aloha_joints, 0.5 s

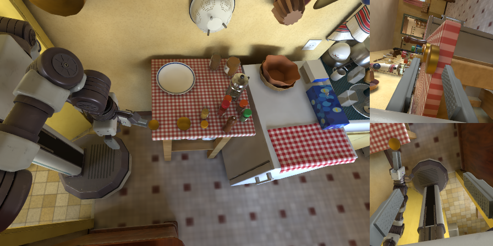R joints 135 27 -103 112 -84 40 173, 425 -138 1238, 0 0 -100, 0 -100 0, 104. L joints -15 5 -27 99 10 5 -91, 485 37 864, 95 -29 -5, -5 1 -100, 37. Torso joints 793. Camera 583 -387 1856, 9 39 -92, 99 -7 7
[-0.267, 0.086, -0.464, 1.722, 0.173, 0.086, -1.594, 0.35, 2.362, 0.478, -1.790, 1.957, -1.460, 0.705, 3.011, 1.00, 0.793]

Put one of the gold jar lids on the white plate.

[-0.212, 0.066, -0.463, 1.642, 0.169, 0.137, -1.583, 0.35, 2.364, 0.479, -1.788, 1.961, -1.460, 0.706, 3.015, 1.00, 0.793]
